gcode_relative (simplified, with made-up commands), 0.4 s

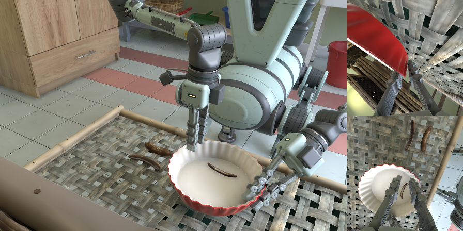R 536 8 483, -1 -4 -100, -100 1 1, 24. L 583 174 424, 76 -41 -51, -8 72 -69, 15. Camera 1060 247 896, -74 -43 -52, -51 86 2

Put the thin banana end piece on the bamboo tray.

T1 G91 G1 X-1.8 Y65.5 Z-6.1 A-1.2 B0.1 C1.2 S23.7
T2 G91 G1 X0.0 Y0.1 Z0.0 A0.0 B0.0 C0.0 S0.0
